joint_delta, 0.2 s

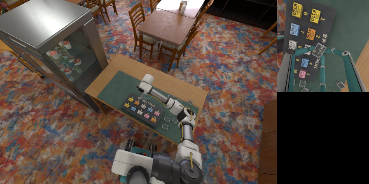R joints 61 11 -72 91 62 -101 103, 555 65 88, -2 2 -100, 86 -51 -3, 30, tips 0 -39 201, 12 6 200, -12 5 199. Torso joints 420. Base. Camera 49 10 1128, 47 11 -88, 23 -97 0

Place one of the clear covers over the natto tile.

R520418473429505517434485t500512498i494491497m506490497 B500500500
